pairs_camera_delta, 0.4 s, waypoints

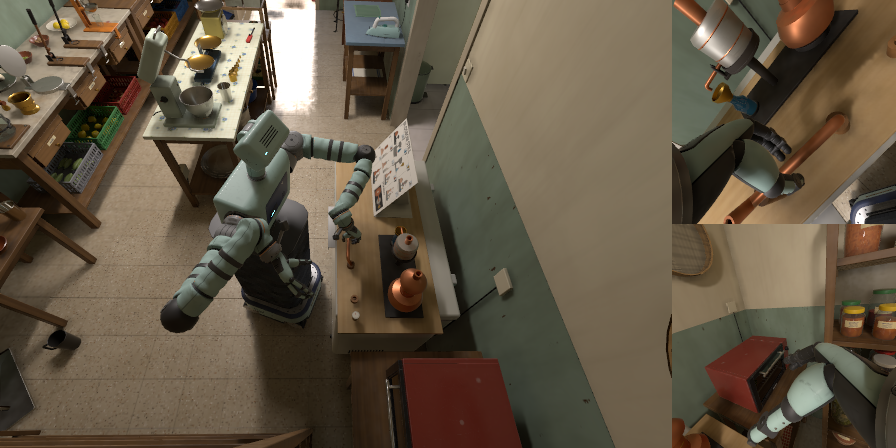R -74 152 860, 77 31 56, 7 82 -56, 81, tips 13 -10 103, 18 89 104, 3 90 105. L 56 75 1333, -30 48 82, -95 -17 -24, 29, tips 12 -18 104, 17 -60 105, 3 -59 105. Base. Camera 1245, 4 -55 -84

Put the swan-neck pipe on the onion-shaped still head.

R: position x=+0 y=+0 z=+0 rotation rx=+0.0 ry=+0.0 rz=+0.0 | L: position x=+0 y=+0 z=+0 rotation rx=+0.0 ry=+0.1 rz=+0.0 grip=-8 thumb thumb_x=+0 thumb_y=-4 thumb_z=+0 index index_x=+0 index_y=+4 index_z=+0 middle middle_x=+0 middle_y=+5 middle_z=+0 | base forward=+0 left=+0 turn_left=+0.0
